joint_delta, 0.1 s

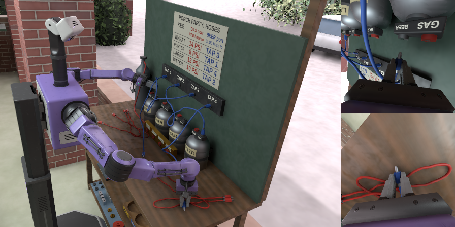R joints 42 80 119 88 60 83 100, 448 -518 25, 1 1 -100, -88 47 0, 18. L joints 62 63 117 92 112 26 131, 681 247 286, 74 -62 -25, 64 76 0, 18. Torso joints 758. Base. Camera -166 -1292 984, 48 75 -45, 86 -50 8

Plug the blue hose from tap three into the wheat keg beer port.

R500498500497501500499482 L504498496498496502505483
